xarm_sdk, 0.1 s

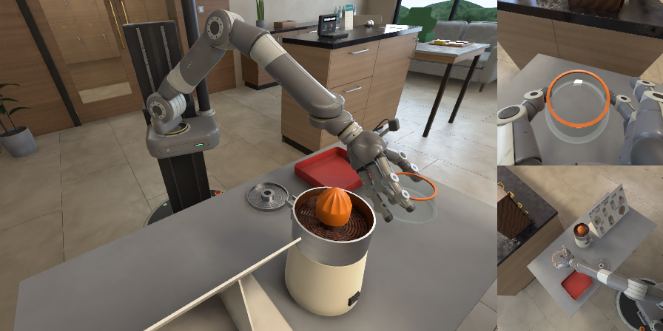R 725 551 124, 70 46 -54, 55 -84 0, 97, tips 0 -64 176, 30 96 176, 0 56 178, -30 95 176. Camera 1097 63 536, -81 20 -55, 27 96 -6
arm.set_servo_cartesian([725.0, 550.9, 124.1, -179.5, -57.4, 32.8])
arm.set_gripper_position(542)
arm.move_thumb(0.0, -64.2, 175.5)
arm.move_index(30.3, 95.8, 175.5)
arm.move_middle(0.0, 56.2, 178.2)
arm.move_ring(-30.3, 94.8, 176.1)

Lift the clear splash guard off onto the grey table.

arm.set_servo_cartesian([724.7, 549.1, 92.6, -180.1, -57.5, 33.8])
arm.set_gripper_position(459)
arm.move_thumb(0.0, -47.4, 175.5)
arm.move_index(30.3, 95.5, 175.7)
arm.move_middle(0.0, 31.0, 175.4)
arm.move_ring(-30.3, 94.4, 176.2)
